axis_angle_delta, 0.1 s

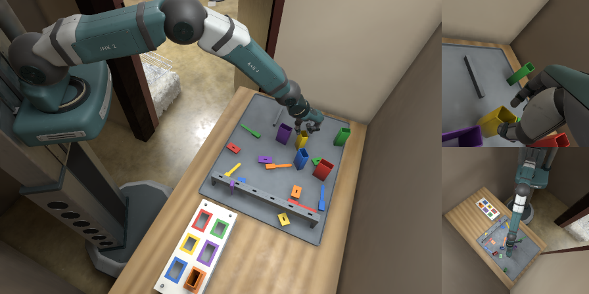R 779 -25 102, 0 -1 -100, 100 -5 0, 18, tips 15 24 124, 15 70 125, 7 44 74. Base. Camera 389 -562 828, 9 58 -81, 99 -15 0

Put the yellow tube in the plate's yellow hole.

position: 0.0 0.0 -1.8; rotation: 0.34 -0.68 0.65 0.1; gripper: 1.2; thumb: 0.0 0.4 0.0; index: 0.0 -0.4 0.0; middle: 0.0 0.0 0.0
base: 0.0 0.0 0.0
